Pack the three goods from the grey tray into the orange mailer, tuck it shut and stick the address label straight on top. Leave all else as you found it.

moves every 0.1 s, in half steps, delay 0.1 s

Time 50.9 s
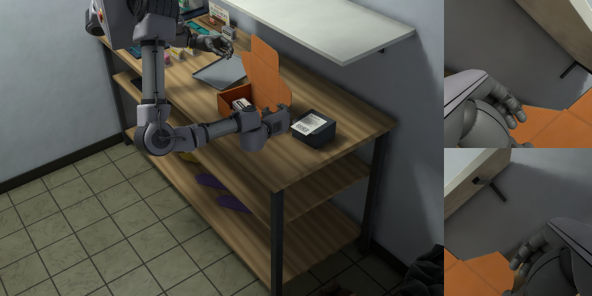C539 R531756609489526596599500512026t515527624i522567626m505567625r487567622l468568610e445716524 L491756710558526423420500440026t515474624i522433625m505433625r487432622l467432609e370717714

hold
hold
hold
R501498502 L501500504
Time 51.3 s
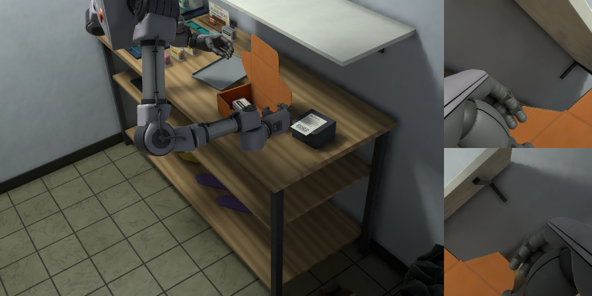C539 R531756609489526596599500512026t515527624i522567626m505567625r487567622l468568610e445717524 L492756711558526423420500440026t515474624i522433625m505433625r487432622l467432609e370717714

R508490510500498500500 L510500515500494500500
R519478520503494501500 L523500525500488500500
R536460535506486500500 L543502526500486500500
R547446548508478499500 L556508516500488500500
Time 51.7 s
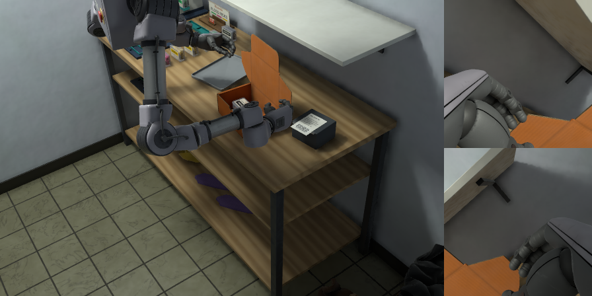C539 R535752613484524596599500517026t515526624i522567626m505567625r487567622l468568610e449719527 L496756715563526427424500435026t515474624i522433625m505433625r487432622l467432609e373719712

R554438560509470501500 L560512493
R550438571510466503500 L550514474t500499500i500502500m500502500r500502500l500501500
R538444580512466504500 L534512471500498500500t500495500i499505500m500505500r500505500l501505500
R524454587514468507500 L522508478i499505500m500505500r500505500
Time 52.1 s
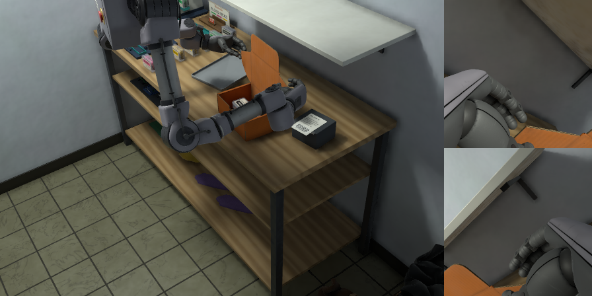C539 R544739627462516591592499538026t515527624i522567626m505567625r487567622l468568610e464726541 L507758712565525428426500433022t515472624i522435626m505435625r488434622l468433609e383727700

R508468596512470508500 Lt500496500i499506500m500505500r500506500l501505500
R495482595509476507500 Lt500496500i499506500m500505500r500506500l501504500
R482492580506484504500 L498500501t500496500i499506500m500505500r500506500l501504500
R475500557t500501501i500497500m500498500r500498500l501497500 Lt500496500i499506500m500505500r501506500l501505500
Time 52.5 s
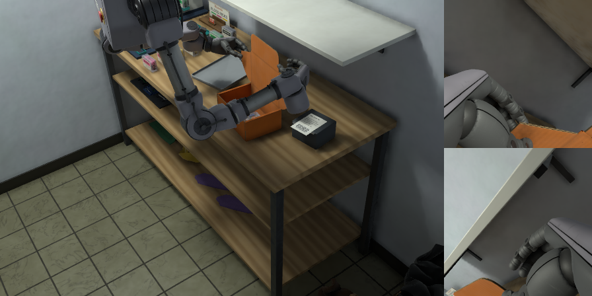C539 R543734646446507584584501554026t515527624i522567626m505567625r487567622l468568610e472731563 L508759711565526429426500432010t515467624i521443626m505441626r488442622l469439609e385728698

R474502538501498502500t500504501i499494500m500495500r500495500l501494500 Lt500496500i499506500m500506500r501506500l501505500
R480504530t500505500i499494500m500495500r500495500l501494500 Lt500496500i500505500m500506500r501506500l501505500
R490502517500500500500t500506500i499493500m500495500r500494500l501494500 Lt500496500r500501499l501505500
R496500506t500506500i499493500m500495500r500494500l501494500 Lt501493498i500505498m500501499r500503499l501506500
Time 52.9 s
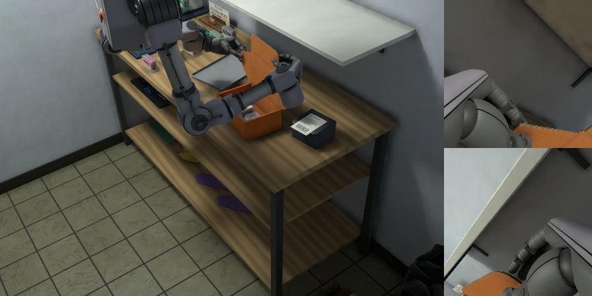C539 R539734653445506583583501555015t515531625i522561626m505562626r488562622l469561610e468732570 L508759711565526429426500432001t515464625i521448626m505448626r489446622l470446609e385728698

Rt500505500i499493500m500495500r501494500l501494500 Lt502478490i499512494m500504496r500505498l501506500
Rt500506500i499493500m500494500r501494500l501493500 Lt504466482i499519490m500508494r500506498
Rt500506499i499494499m500494499r501494500 Lt505465481i498520490m500509495r501507497
Rt500506500i500498499m500494500r500495500 Lm500510496
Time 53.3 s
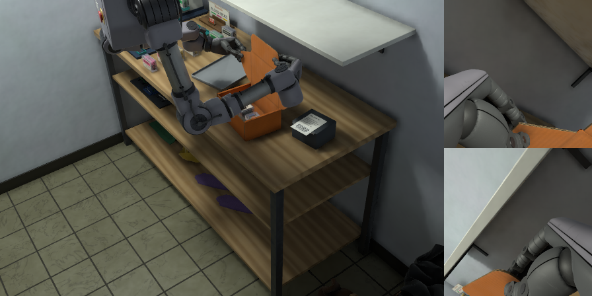C539 R539734653445506583583501555001t515538625i521553626m505555625r489554622l471553610e468732570 L508759710565526429426500433000t514461623i521449625m505448624r489447622l472451609e385728698

Rt500507497i499493497m500499499r500495499l501497499 Li498521490
Rt502522490i499485494m500496497l501496499 Li498521489m500510495
Rt505534482i498479491m500492495r500494497
R497502499501500493500t506537479i498477489m500491495r501493497
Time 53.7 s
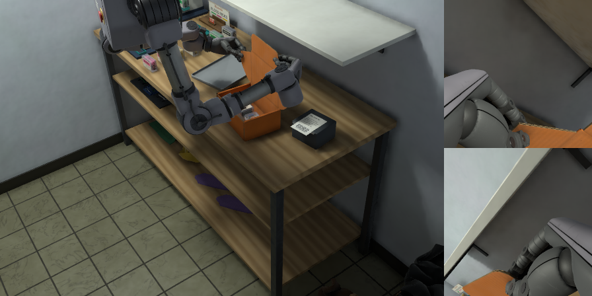C539 R539734653445506583584501555000t515540624i521552626m505553624r489552622l471549609e468732570 L508759710565526429426500433000t514461623i521450625m505448625r489447622l472452609e385728698

R497502497505500485500m500492496
R493502494509498475500
R489502494511496468500
R489504494511496463500i498476488
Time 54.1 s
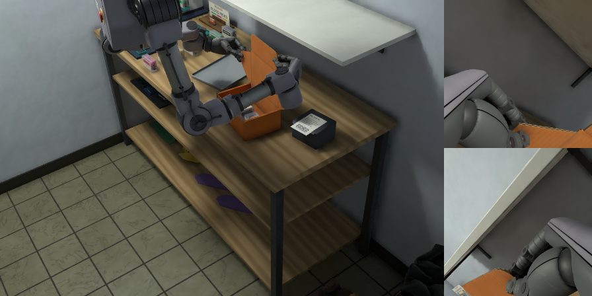C539 R537734652446510583582484555000t515540624i521552626m505552624r489550622l472549609e468732568 L508759710565526429426500433000t514461623i521450625m505448625r489447622l472452609e385728698

R488504492510498461500
R486506493510498461500
R484510493510498461500
R486512493510498461500t504536480i498474487m500494497r500498499
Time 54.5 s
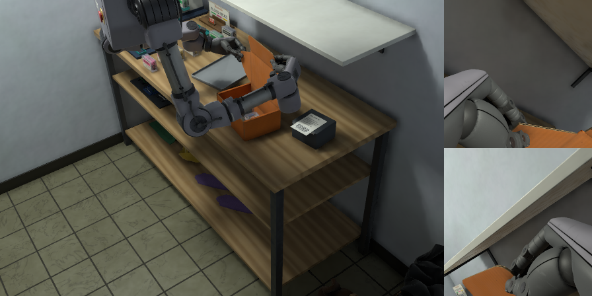C539 R535735651449518584573458553000t517541624i521554626m505551624r489547621l472549609e468732566 L508759710565526429426500433000t514461623i521450625m505448625r489447622l472452609e385728698

R486514493509498462500
R484516493508500460500
R484518493510500460500t502534481i498471486
R484520493510500460500
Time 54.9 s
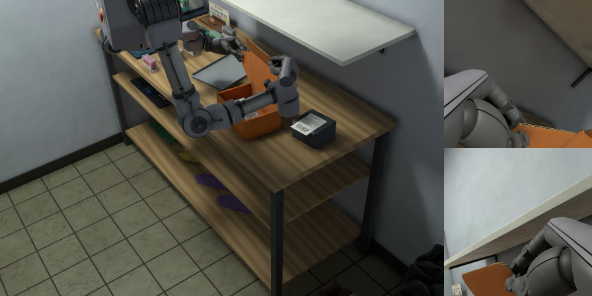C539 R533736650455524586559436549000t517542623i521555627m505552624r489547621l472549609e468732564 L508759711565526429426500433000t514461623i521450625m505448625r489447622l472452609e385728698

R486520493508502460500 Lt507466482m500509495r501508496
R487520494508502460500
R489522494508502460500
R490522496509502462500
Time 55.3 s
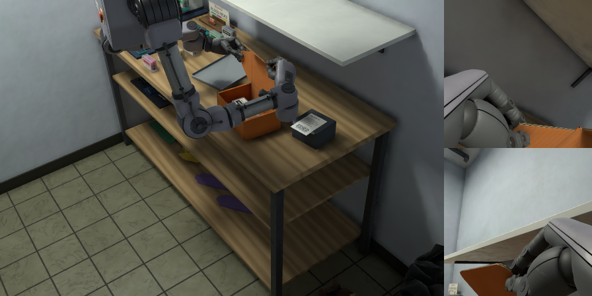C539 R530739649464529589539418543000t517541624i521554627m505552624r489549621l472549609e469732564 L508759710565526429426500433000t515461623i521450625m505449625r489448621l472452609e385728698

R490520496509504462500 Lr500506497
R492520497510504461500
R492522497510504461500
R495522498510506461500
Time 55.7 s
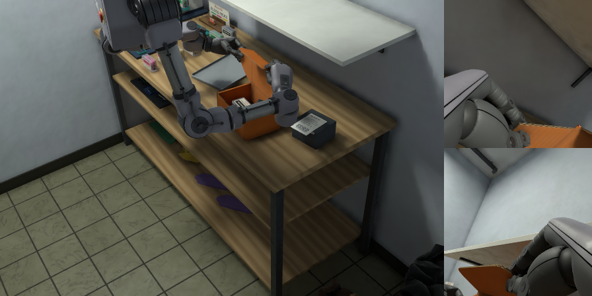C539 R529742648474529592516407534000t516541624i521554627m505552625r489550622l472549609e470731564 L508759710565526429426500432000t515461623i521450625m505449625r489448621l472452609e385729698

R495522498510506461500
R495522498511506463500
R497522499513506463500 Lr500504498
R498522501513506463500
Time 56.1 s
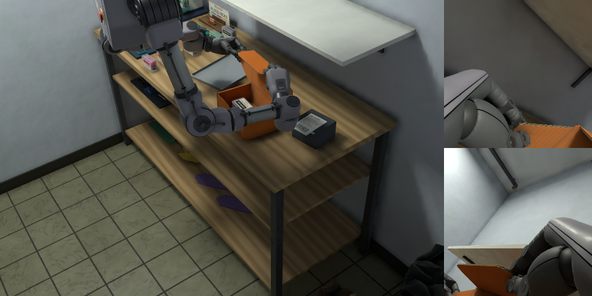C539 R528746647485525596492403524000t516541624i521553627m505552625r489550622l472549609e472731566 L508759710565526429426500432000t515461623i521449625m505449625r489448621l472452609e385729698

R501522502513504463500
R501522502515502466500
R503518501513502473500
R501508502503502490500
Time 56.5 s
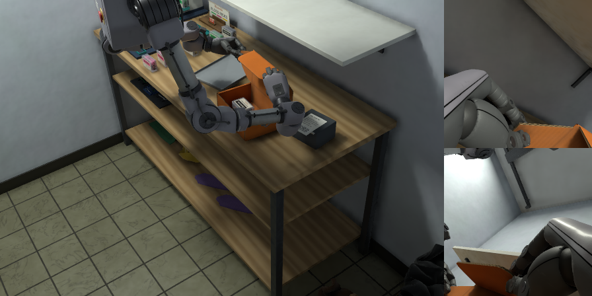C539 R528749648492517598471405514000t516541624i521553627m505552625r489549622l472549609e476730569 L508759710565526429426500432000t515461623i521449625m505449625r489448621l472452609e385729698

R500498500491502510500
R497492499484500526500
R497488499483500533500
R499486498482500535500
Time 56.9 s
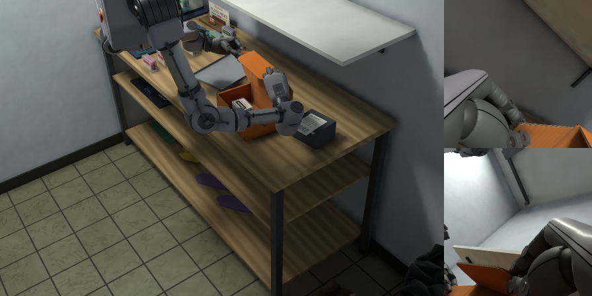C539 R528748647488524596484404522000t515540624i521553626m505552624r489550622l472549609e473731567 L508759710565526429426500432000t515461623i521449625m505449625r489448621l472452609e385728698

R499486498482500535500t502528487i498480491m500495497r500497499
R500486500482500535500t501510497i499493498m500498499r500499500
R500486500483498537500t501500500i500501500m500501500r500499500
R500488500485496538500t501500500r500500499l500501500
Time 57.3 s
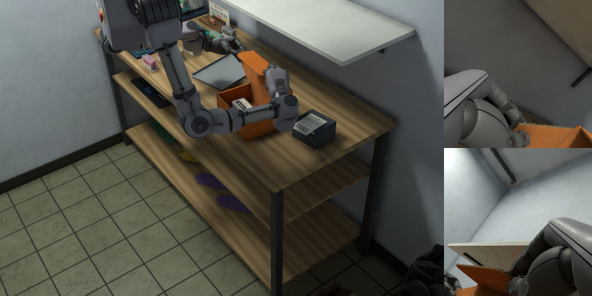C539 R528745647480531593508406533000t515538625i521552626m505553625r489551622l472549609e468732563 L508759710565526429426500433000t515461623i521450625m505449625r489448621l472452609e385728698

R503488501486496540500t500501499i500503500m500501500r500501499l500502500
R503488501486496540500t500501499i500505501m500501500
R503488501487496537500t500499499i501508501m500503500r500502500l499504500
R504488500487498537500t500495499i501511499m500507500r500505500l498507500
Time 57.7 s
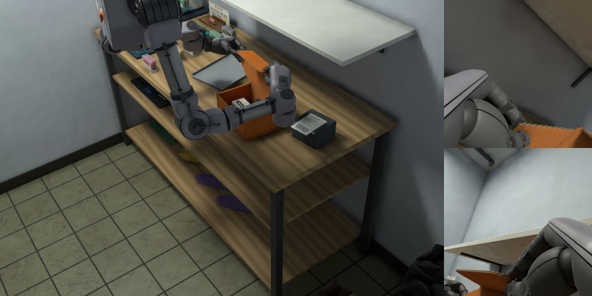C539 R528742647468533589532415543003t515536625i521553626m505555625r489554622l471551609e467732562 L508759710565526429426500433000t515461623i521450625m505449625r489447621l472452609e385728698

R506488500487498537500t500491499i502516498m500510500r499512500l498510500
R510486494487498537500t500490500i501513499m500511501r499516499l497513501
R514486486486500536500t500494501i501507500m500507501r499514499l498510501
R519486477484500536500i500501500r500504500l499507500
